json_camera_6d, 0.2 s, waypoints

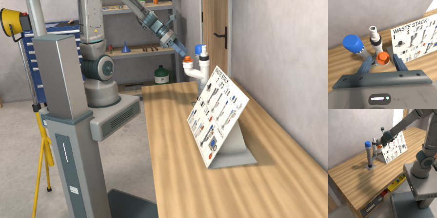R 95 -272 1510, 74 66 13, -20 40 -89, 62. Camera 693, -7 -91 -41
{"arm": {"position": [0.095, -0.272, 1.510], "rotation": [0.642, -0.636, -0.429, -0.198, 0.402, -0.894], "gripper": 0.062}}

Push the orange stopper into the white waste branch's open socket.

{"arm": {"position": [0.072, -0.302, 1.533], "rotation": [0.636, -0.623, -0.455, -0.238, 0.402, -0.884], "gripper": 0.062}}
